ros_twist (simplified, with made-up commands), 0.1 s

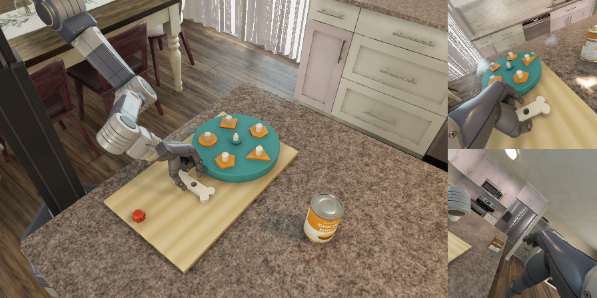R 484 -101 238, 65 17 -74, 72 19 67, 96, tips 15 -12 123, 21 106 124, 4 106 125, -13 107 122, -28 104 102. L 573 270 48, 33 7 -94, 21 -98 0, 24, tips 15 -20 125, 15 -74 126, 6 -43 74, -10 -40 66, -22 -39 59. Base. Camera 1063 -6 720, -55 43 -71, 62 79 0

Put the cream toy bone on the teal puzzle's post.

right_twist: {linear: {x: 0.000, y: 0.000, z: 0.000}, angular: {x: 0.00, y: 0.00, z: 0.00}}
right_gripper: {position: 0.096}
right_thumb: {thumb_x: 0.000, thumb_y: 0.000, thumb_z: 0.000}
right_index: {index_x: 0.000, index_y: 0.000, index_z: 0.000}
right_middle: {middle_x: 0.000, middle_y: 0.000, middle_z: 0.000}
right_ring: {ring_x: 0.000, ring_y: 0.000, ring_z: 0.000}
right_little: {little_x: 0.000, little_y: 0.000, little_z: 0.000}
left_twist: {linear: {x: 0.000, y: 0.000, z: 0.000}, angular: {x: 0.00, y: 0.00, z: 0.00}}
left_gripper: {position: 0.024}
left_thumb: {thumb_x: 0.000, thumb_y: 0.000, thumb_z: 0.000}
left_index: {index_x: 0.000, index_y: 0.000, index_z: 0.000}
left_middle: {middle_x: 0.000, middle_y: 0.000, middle_z: 0.000}
left_ring: {ring_x: 0.000, ring_y: 0.000, ring_z: 0.000}
left_little: {little_x: 0.000, little_y: 0.000, little_z: 0.000}
cmd_vel: {linear: {x: 0.000, y: 0.000}, angular: {z: 0.00}}
